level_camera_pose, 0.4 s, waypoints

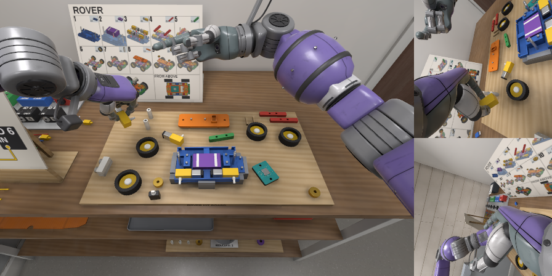R -63 161 364, -67 -20 -72, -73 35 58, 52, tips 15 1 124, 15 92 125, 7 44 75, -10 41 66. L -212 326 349, -31 92 25, -74 -7 -67, 4, tips 15 -33 124, 15 -61 125, 7 -44 63, -10 -43 56. Base. Head 0 50. Camera 1254, 0 77 64, 100 0 0
R484540341433480428427535558052t500500500i500500500m500500500r500500500 L447582337469592525426493433004t500500500i500500500m500500500r500500500 B500500500 E500500

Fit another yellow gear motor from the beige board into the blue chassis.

R484540341433480428427535558051i500499500r500500499 L450574336467584543412489454000t503475490i505525489
